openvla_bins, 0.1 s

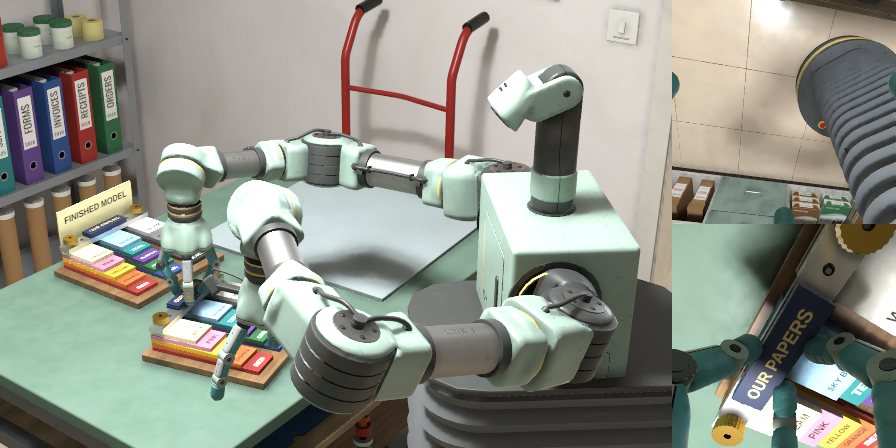R -264 121 1888, -1 90 44, 92 18 -36, 33, tips 0 -26 147, 21 12 146, -21 13 146. L -87 202 1424, 1 90 43, -3 -43 90, 142, tips 0 82 147, 71 -41 147, -71 -41 147. Base. Camera 1840, -1 -90 -43

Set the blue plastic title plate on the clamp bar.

128 128 128 128 128 128 31 128 128 128 128 128 128 128 128 128 128 128 128 128 128 128 255 128 128 128 128 128 128 128 128 128 128 128 128
